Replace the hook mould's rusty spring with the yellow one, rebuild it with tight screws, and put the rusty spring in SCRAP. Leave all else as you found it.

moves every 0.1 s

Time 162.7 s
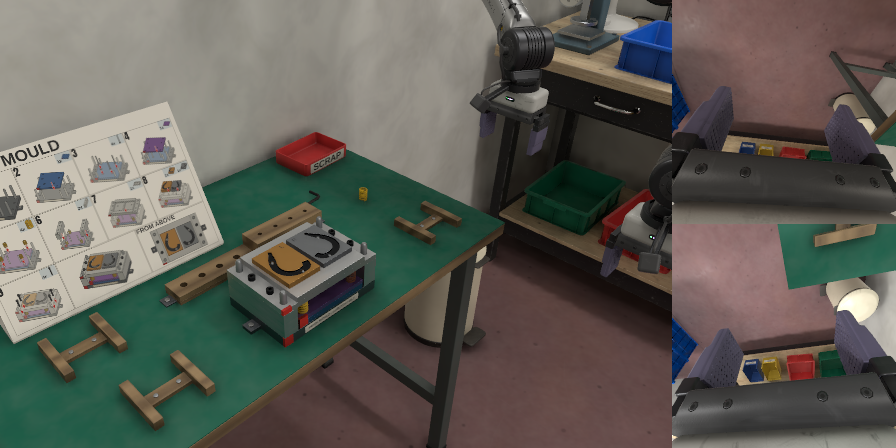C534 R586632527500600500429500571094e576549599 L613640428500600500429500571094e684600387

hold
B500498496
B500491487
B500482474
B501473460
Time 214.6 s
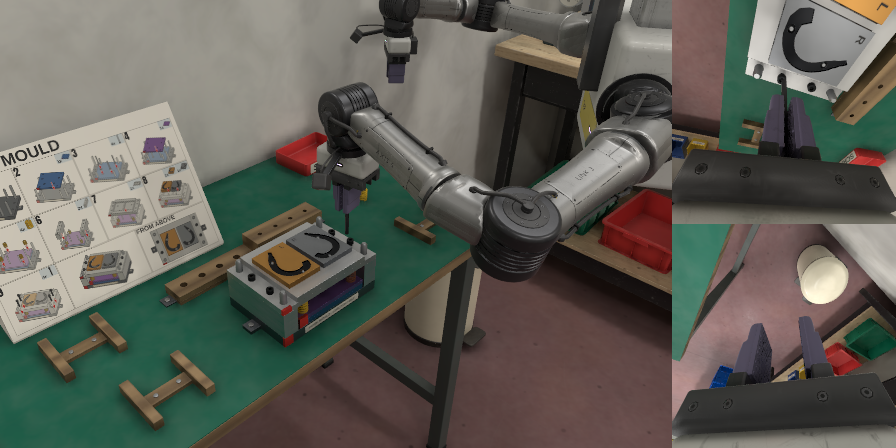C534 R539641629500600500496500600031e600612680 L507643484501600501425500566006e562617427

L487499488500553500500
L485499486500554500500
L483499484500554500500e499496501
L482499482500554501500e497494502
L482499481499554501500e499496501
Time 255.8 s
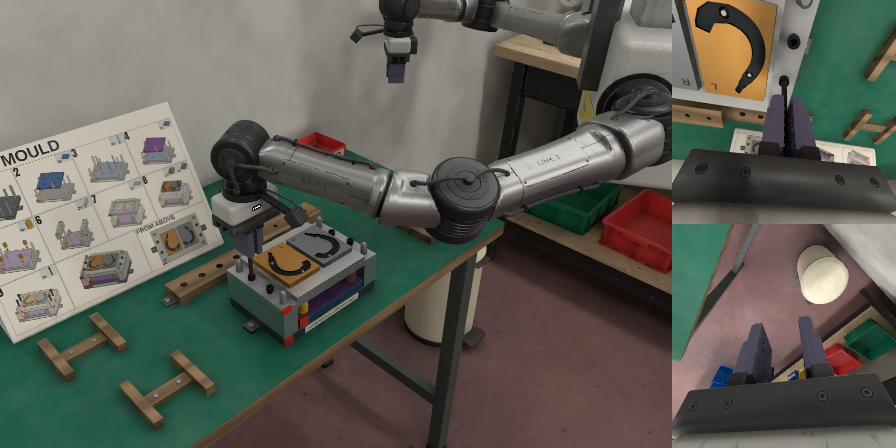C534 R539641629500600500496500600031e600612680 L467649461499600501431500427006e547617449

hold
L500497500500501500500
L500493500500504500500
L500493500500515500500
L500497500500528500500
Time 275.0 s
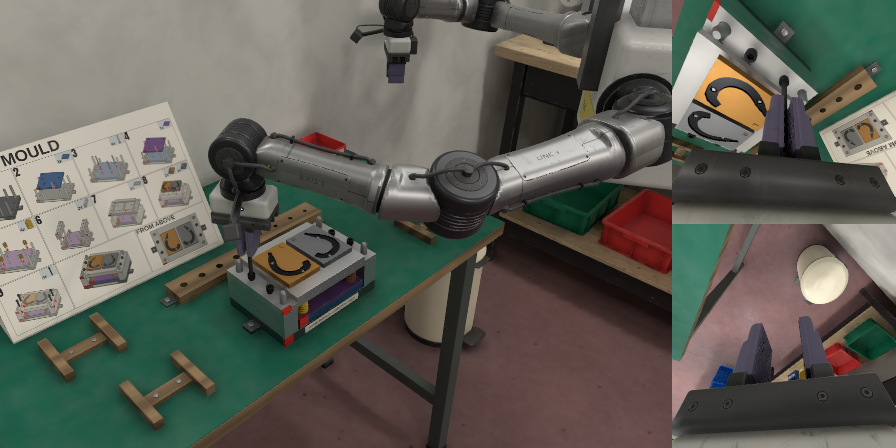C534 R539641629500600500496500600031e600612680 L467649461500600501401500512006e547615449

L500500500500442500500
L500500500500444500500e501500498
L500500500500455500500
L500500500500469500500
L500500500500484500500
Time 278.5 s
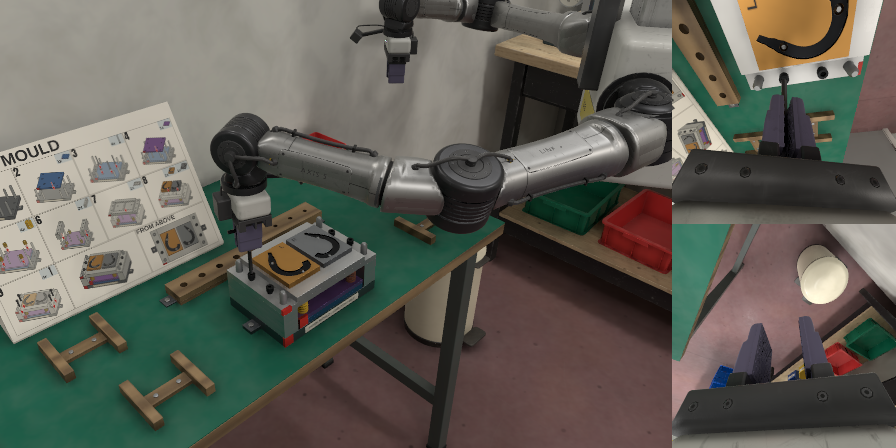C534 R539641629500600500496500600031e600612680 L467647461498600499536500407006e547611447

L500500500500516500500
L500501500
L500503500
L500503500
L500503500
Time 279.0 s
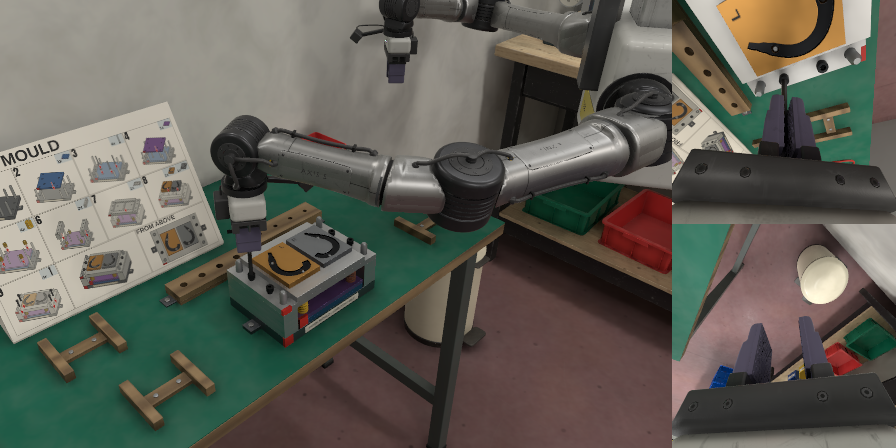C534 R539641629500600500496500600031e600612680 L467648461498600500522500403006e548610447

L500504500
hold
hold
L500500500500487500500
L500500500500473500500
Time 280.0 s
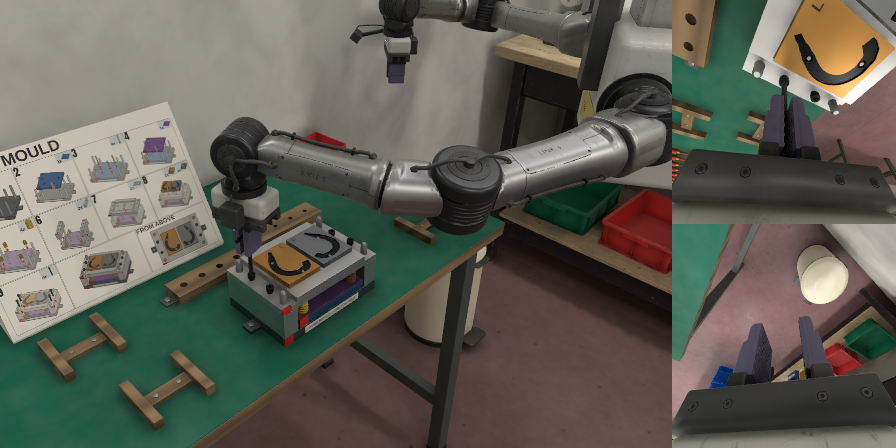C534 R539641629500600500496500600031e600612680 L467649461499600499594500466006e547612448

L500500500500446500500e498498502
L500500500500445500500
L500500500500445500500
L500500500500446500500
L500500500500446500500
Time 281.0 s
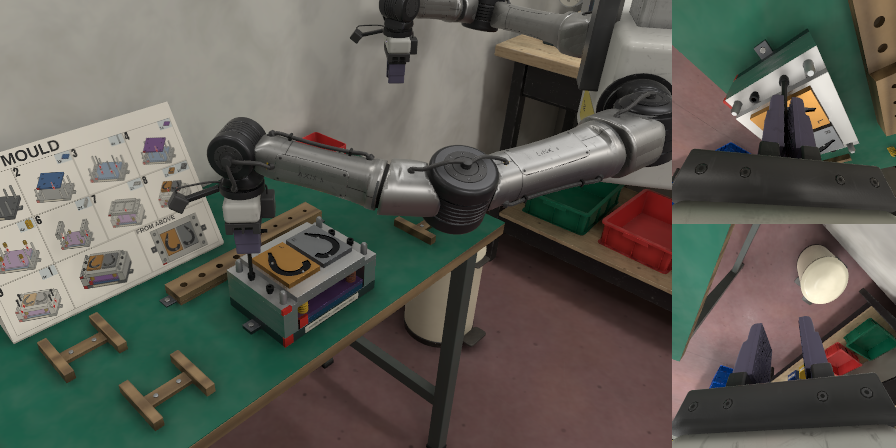C534 R539641629500600500496500600031e600612680 L467648461502600500485500599006e546613450

L500500500500445500500
L500500500500446500500
L500500500500445500500
L500500500500445500500e502501498
L500500500500446500500
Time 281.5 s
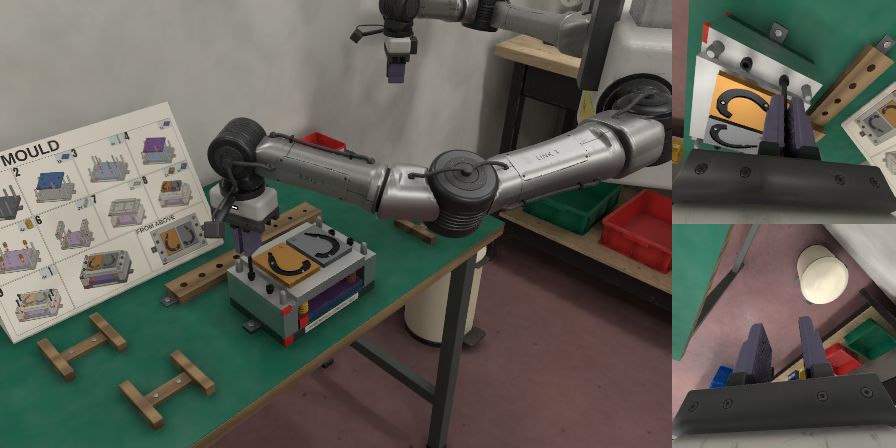C534 R539641629500600500496500600031e600612680 L467648461501600501407500537006e546615449

L500500500500446500500
L500500500500447500500
L500500500500458500500
L500500500500472500500e502500498
L500500500500486500500
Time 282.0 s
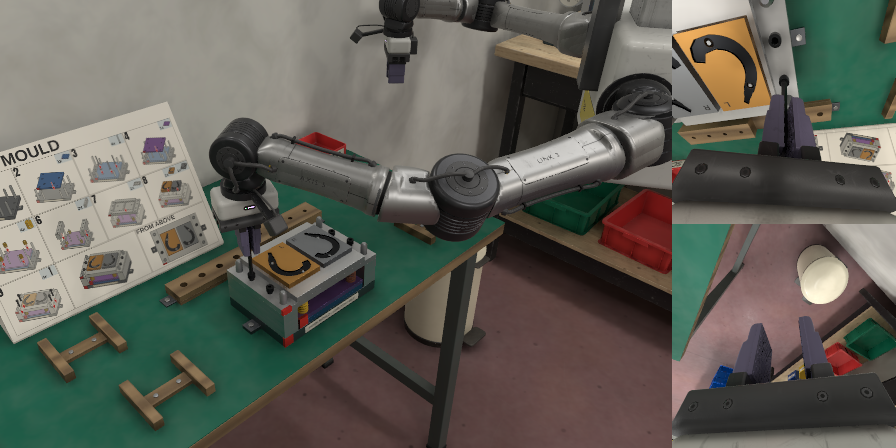C534 R539641629500600500496500600031e600612680 L467648461500600502410500456006e547616449

L500500500500495500500
hold
hold
L500496500
L500492500500502500500
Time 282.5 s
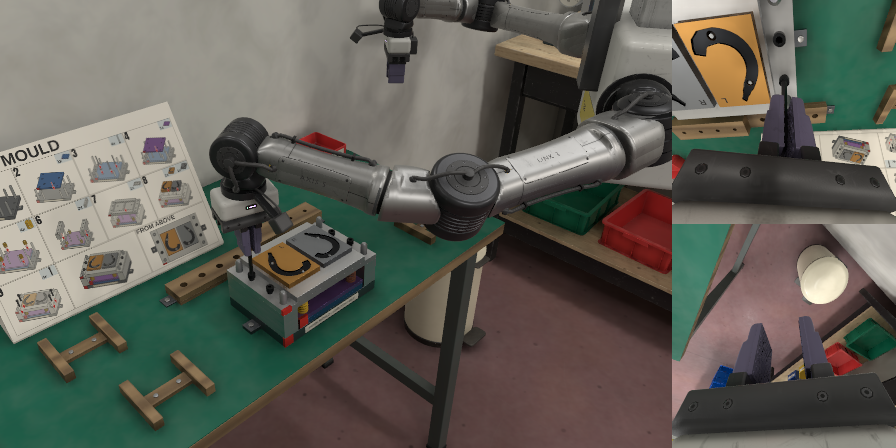C534 R539641629500600500496500600031e600612680 L467648461500600502412500453006e547615449

L500489500500513500500
L500488500500526500500
L500491500500540500500
L501496501500550500500
L503499503500553500500e502496497
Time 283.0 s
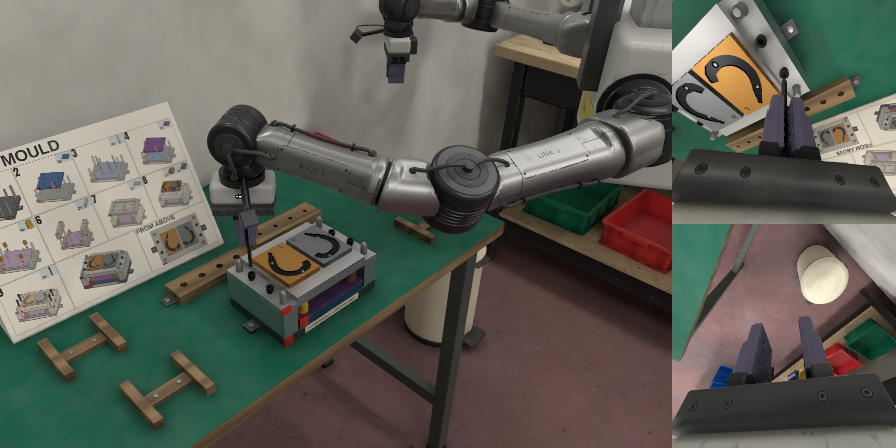C534 R539641629500600500496500600031e600612680 L467643461500600502400500508006e546613450

L506499505500554500500
L508499507500554500500
L510499510500554500500
L513499513500554500500
L515499514500554500500e507501488
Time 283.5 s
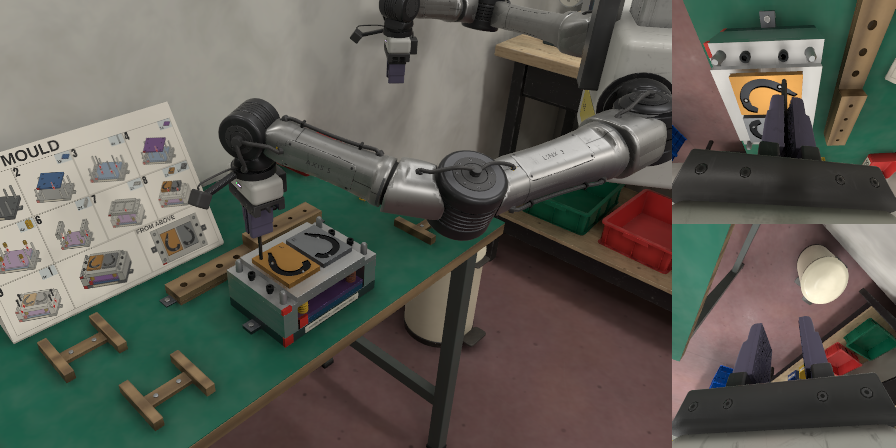C534 R539641629500600500496500600031e600612681 L472643466501600500456500590006e549613445

L517499516500554499500e506498489
L518499517500554499500
L518499519500554500500
L519500519501554500500
L520500519500554499500
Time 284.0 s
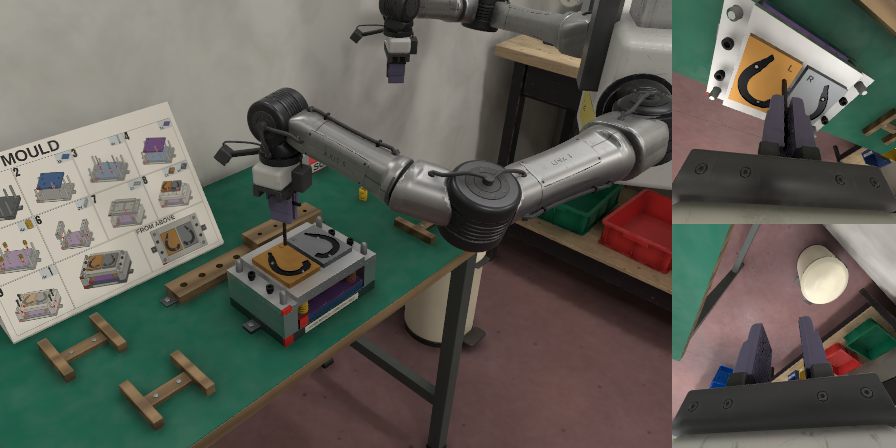C534 R539641629500600500496500600031e600612680 L482642476501600499554500584006e552614440

L520500519500554499500
L519500520500555500500e504498494
L519500519500554500500e503497495
L518500518500554500500e503500496
L517501517500554499500e502502498
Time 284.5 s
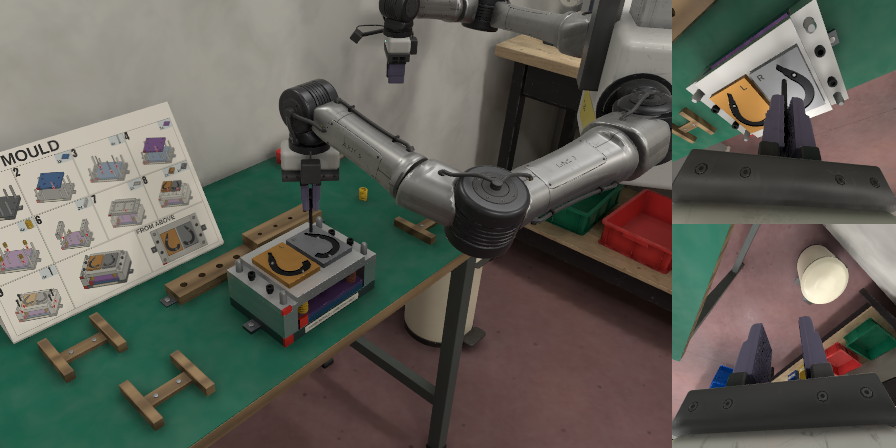C534 R539641629500600500496500600031e600612680 L492643486499600498600501496006e554614437

L515501515500554499500e502501498
L514501514500554500500e501499498
L512501512500554500500e501499498
L509500509500552500500e501501499
L506499507501542500500e500499500
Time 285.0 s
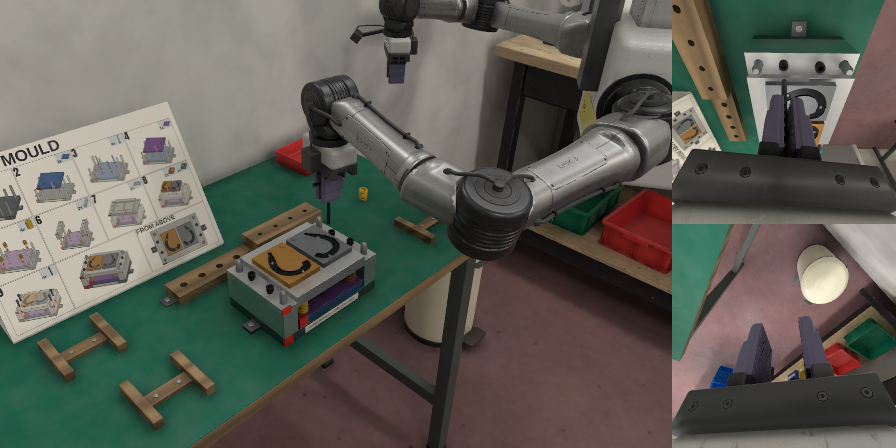C534 R539641629500600500496500600031e600612680 L499643493498600499549500413006e555614436

L504500505500528500500
L502501502500514500500
L501500500500505500500
hold
hold
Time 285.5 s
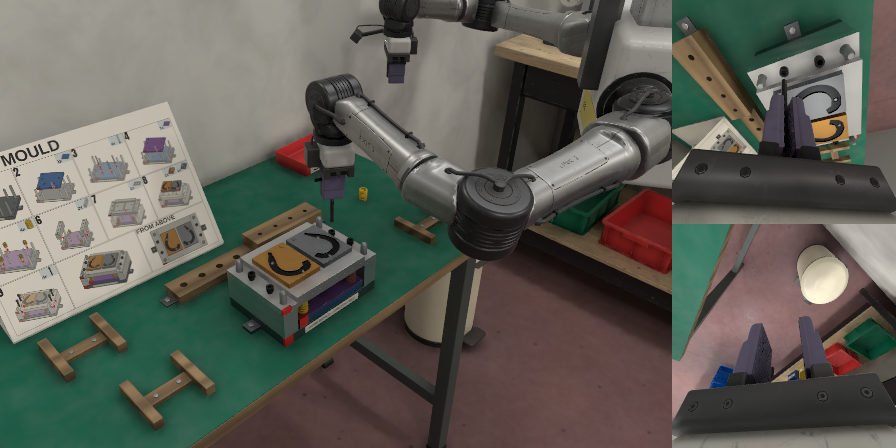C534 R539641629500600500496500600031e600612681 L500643494498600500524500403006e555614435

L499503500500498500500
L499507500500497500500
L500510500
L500510500500499500500
L500508500
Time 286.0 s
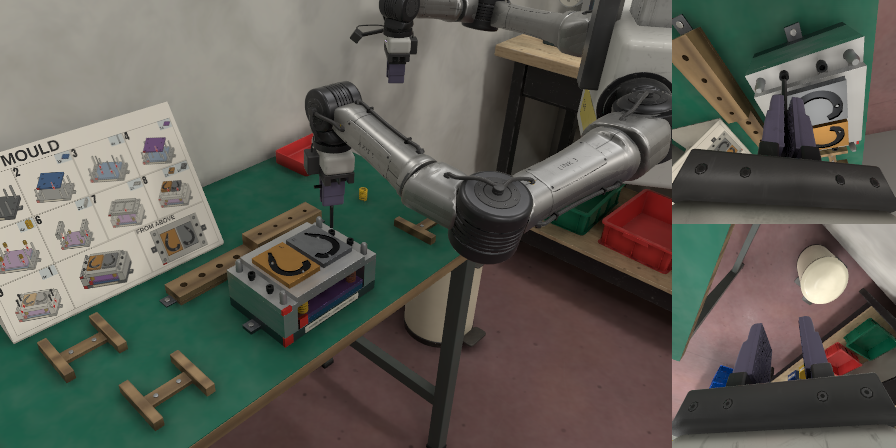C534 R539641629500600500496500600031e600612681 L500647494498600499527500404006e555616435

L500505500
L500504500
L500504500
L500504500
L500504500
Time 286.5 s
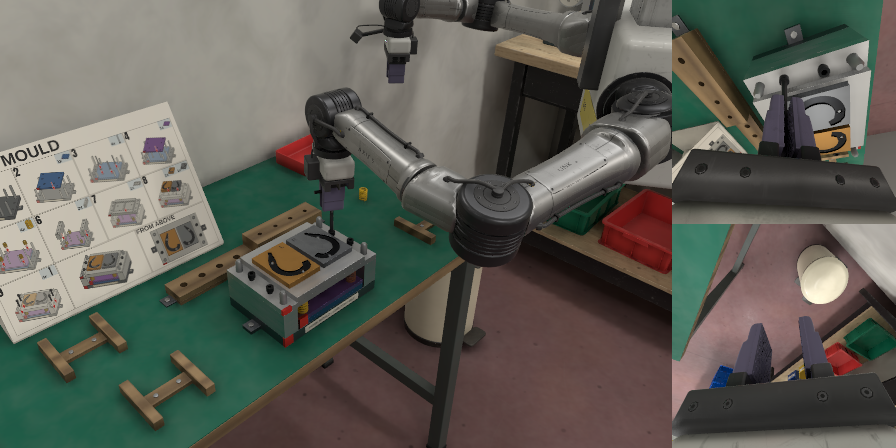C534 R539641629500600500496500600031e600612681 L500649494498600499527500404006e556617435

hold
hold
L500501500500487500500
L500501500500472500500
L500501500500459500500
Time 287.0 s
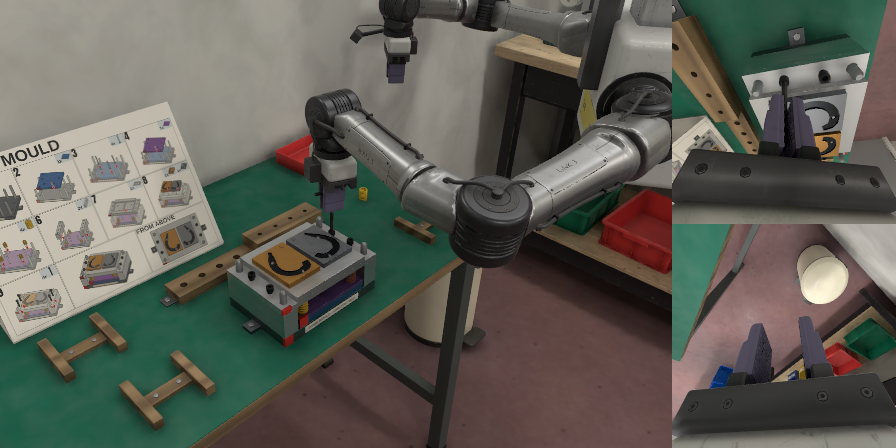C534 R539641629500600500496500600031e600612681 L500650494499600499545500411006e555617435

L500501500500449500500
L500501500500445500500e499499501
L500500500500445500500
L500500500500445500500
L500500500500445500500
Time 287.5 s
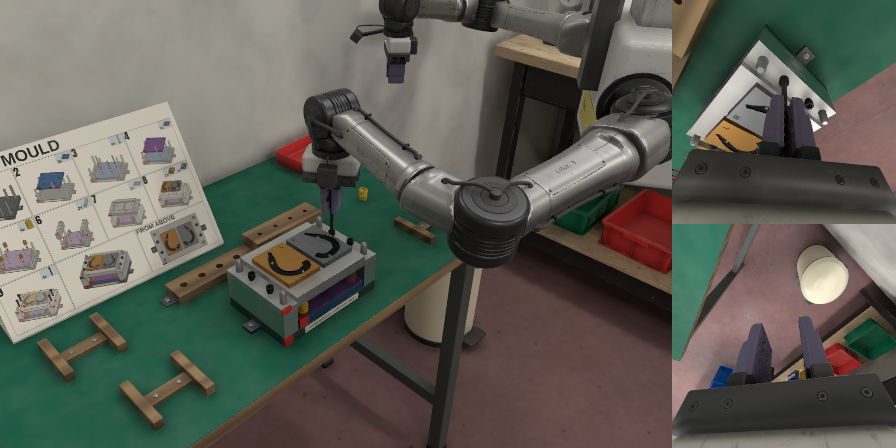C534 R539641629500600500496500600031e600612680 L500650494500600498600500490006e555618436

L500500500500445500500
L500500500500445500500
L500501500500445500500e500501500
L500501500500445500500
L500501500500445500500
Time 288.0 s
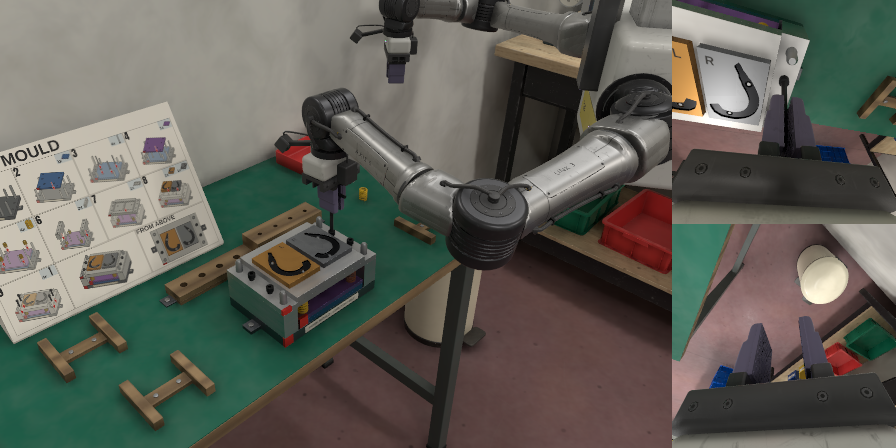C534 R539641629500600500496500600031e600612680 L500650494502600499559500581006e555619437

L500501500500444500500
L500501500500445500500e501501499
L500501500500446500500
L500501500500445500500
L500500500500444500500
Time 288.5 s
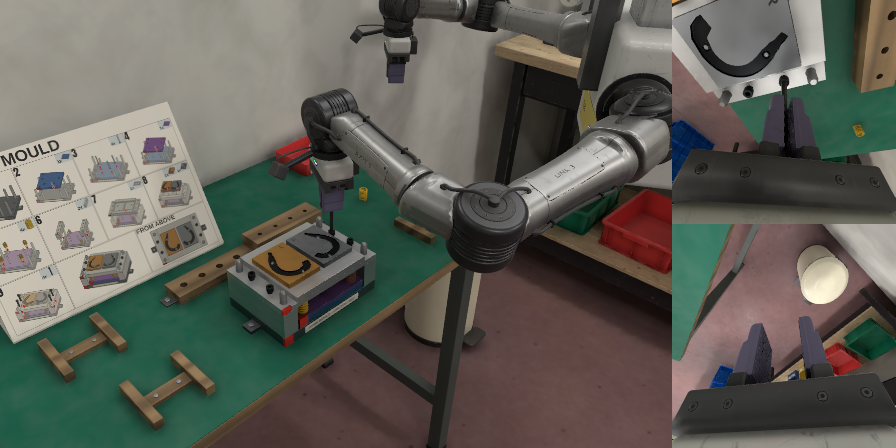C534 R539641629500600500496500600031e600612680 L500649494502600501459500591006e555620437

L500500500500445500500e501501499
L500500500500445500500
L500500500500445500500
L500500500500448500500
L500501500500458500500e501499498
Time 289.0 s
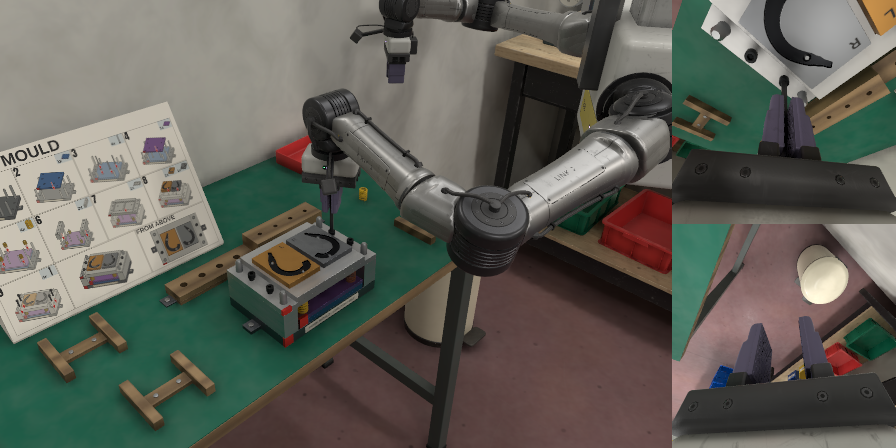C534 R539641629500600500496500600031e600612680 L500649494500600502401500512006e556622436

L500501500500471500500
L500501500500485500500
hold
hold
L500497500500501500500
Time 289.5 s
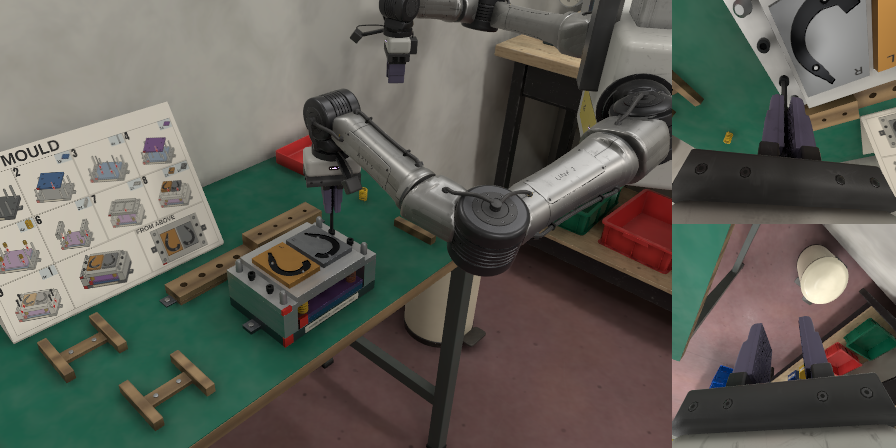C534 R539641629500600500496500600031e600612680 L500649494500600502401500484006e556621436

L500494500500504500500
L500493500500515500500
L500496500500528500500
L500499500500542500500
L500500500500553500500
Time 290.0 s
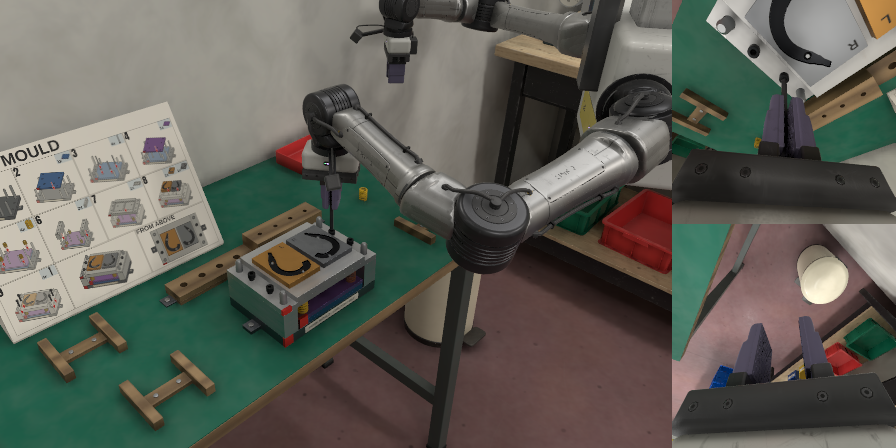C534 R539641629500600500496500600031e600612680 L500647494501600502403500525006e555621436

L500500500500557500500
L500500500500558500500
L500500500500558500500e499495500
L500500500500558500500
L500500499500557500500
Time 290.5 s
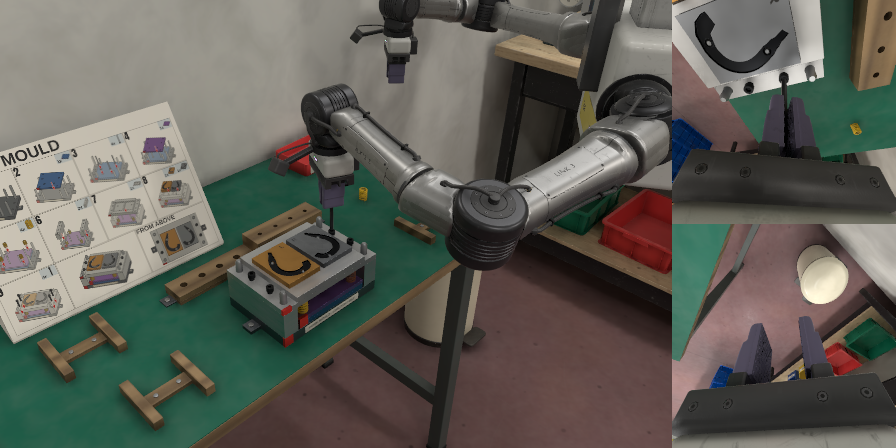C534 R539641629500600500496500600031e600612680 L500647494502600501478500598006e555619437

L500500500500558500500
L500500500500558500500
L500500500500558500500e500494499
L500500500500558500500
L500499500500558500500
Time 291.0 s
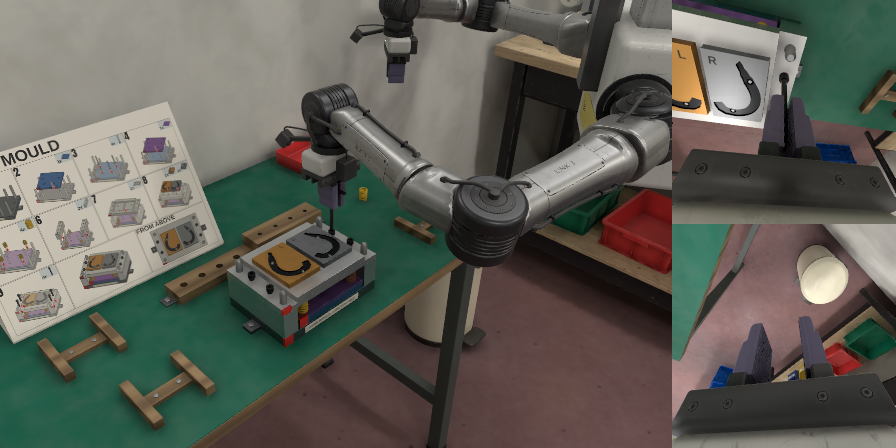C534 R539641629500600500496500600031e600612680 L500648494502600499577500564006e555618437

L500500500500558500500
L500500500500558500500
L499500500500558500500
L499500500500558500500e501495498
L500500500500558500500
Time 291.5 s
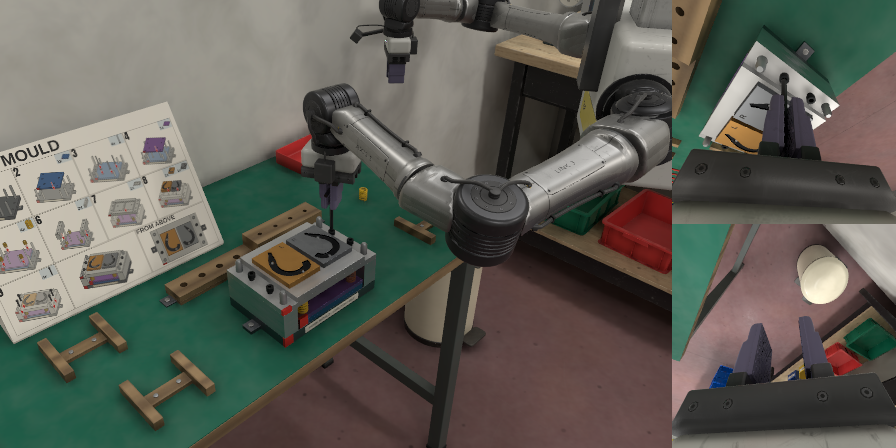C534 R539641629500600500496500600031e600612680 L500648494500600498592499460006e555617436

L500500500501558500500
L500500500501558500500
L500500500500558500500
L500500500500558501500
L500500500500556500500e501495498
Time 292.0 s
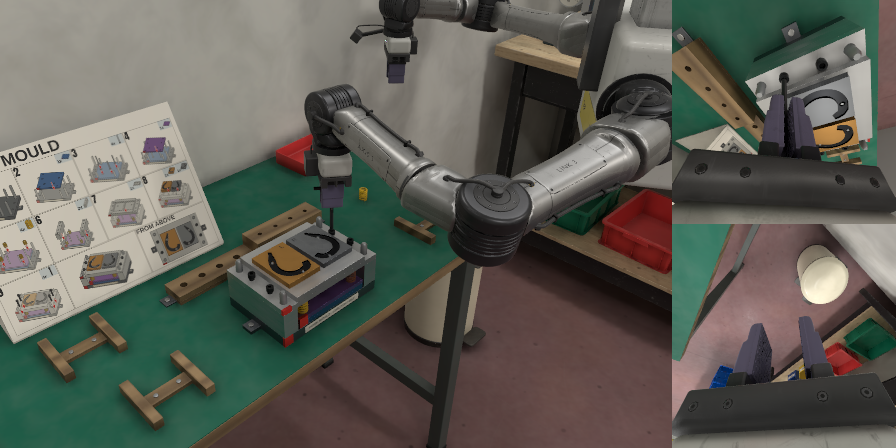C534 R539641629500600500496500600031e600612680 L500648494498600500506500400006e555617435

L500500500500545500500
L500500500500531500500
L500501500500516500500
L500501500
L500502500
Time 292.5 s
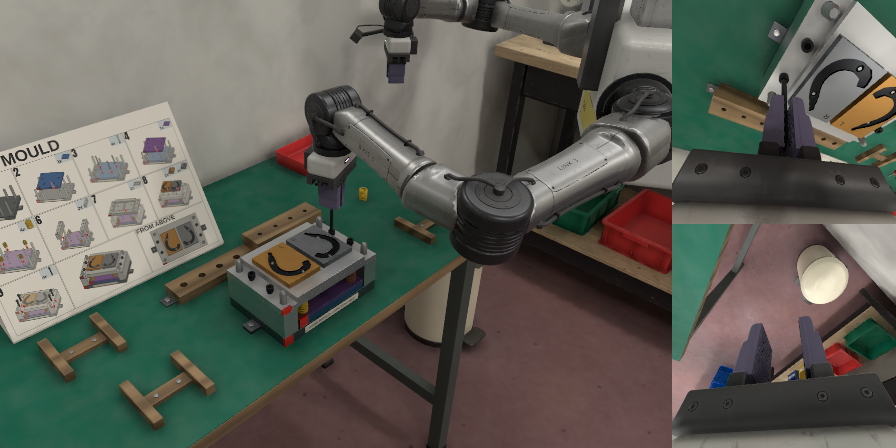C534 R539641629500600500496500600031e600612680 L500648494498600500458500409006e556615435

L500503500
L500503500
L500504500
hold
hold
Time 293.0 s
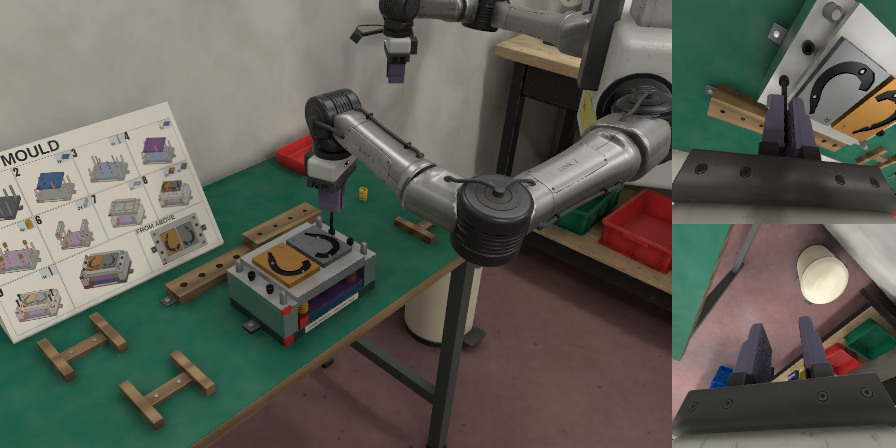C534 R539641629500600500496500600031e600612680 L500649494498600500458500409006e556616435

L500500500500486500500
L500500500500470500500
L500500500500457500500
L500500500500447500500
L500500500500443500500
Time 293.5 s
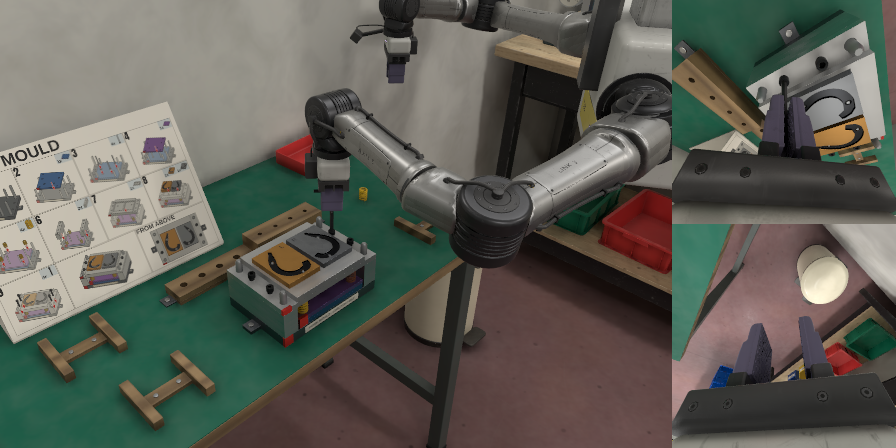C534 R539641629500600500496500600031e600612680 L500649494498600500518500402006e556617435

L500500500500442500500e499499501
L500500500500442500500
L500500500500442500500
L500500500500442500500
L500500500500442500500
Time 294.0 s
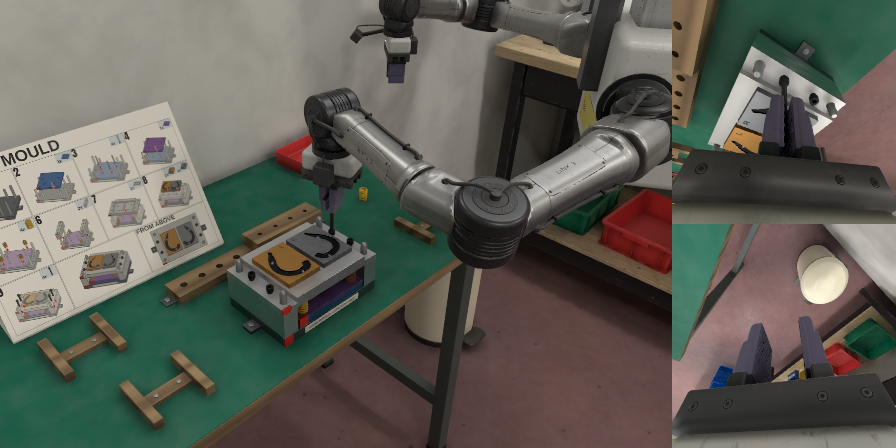C534 R539641629500600500496500600031e600612680 L500649494500600498596500471006e555618436

L500500500500441500500
L500500500500442500500e499499501
L500500500500442500500
L500500500500441500500
L500500500500442500500
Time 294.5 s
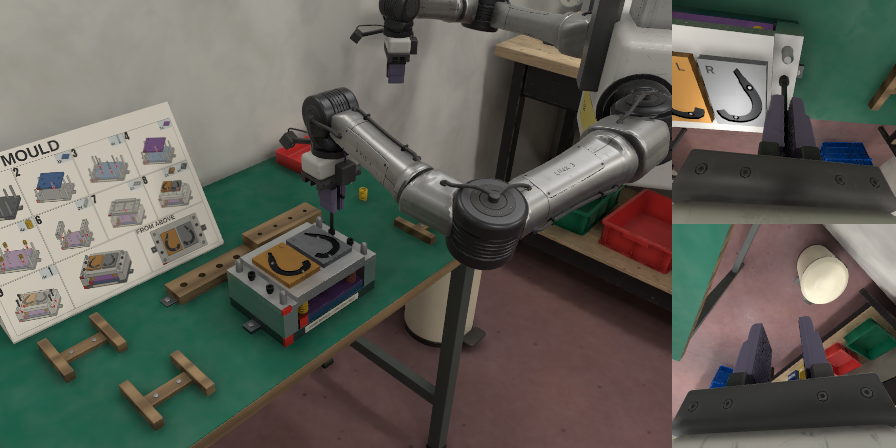C534 R539641629500600500496500600031e600612680 L500649494501600499568500573006e555619437

L500500500500442500500
L500500500500442500500e501501499
L500500500500442500500
L500500500500442500500
L500500500500442500500
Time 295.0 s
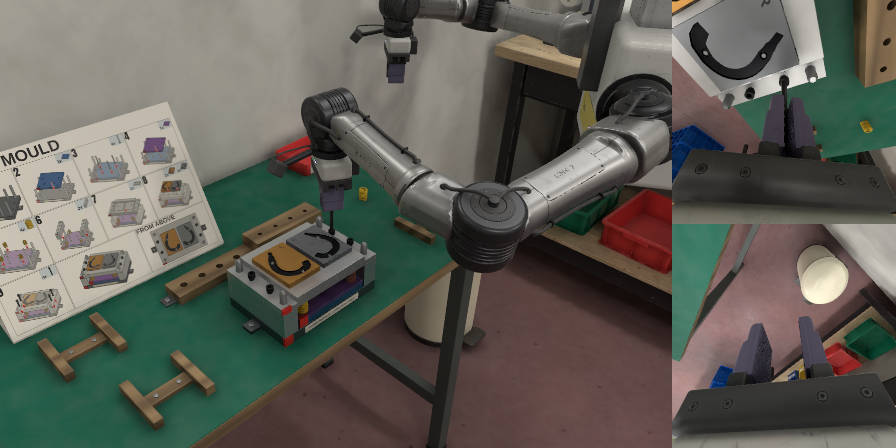C534 R539641629500600500496500600031e600612680 L500649494502600501466500594006e555621437

L500500500500442500500
L500500500500442500500e501500499
L500500500500442500500
L500500500500444500500
L500500500500455500500
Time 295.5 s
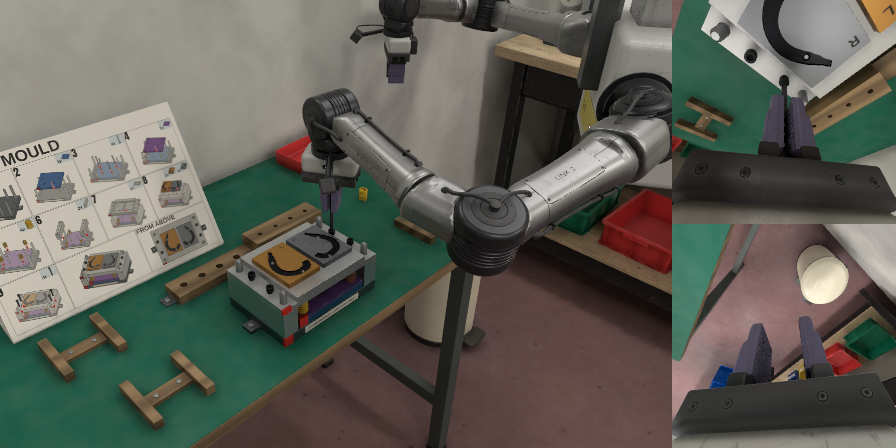C534 R539641629500600500496500600031e600612680 L500649494500600502401500513006e555622436

L500500500500469500500
L500500500500484500500
hold
hold
L500497500500501500500
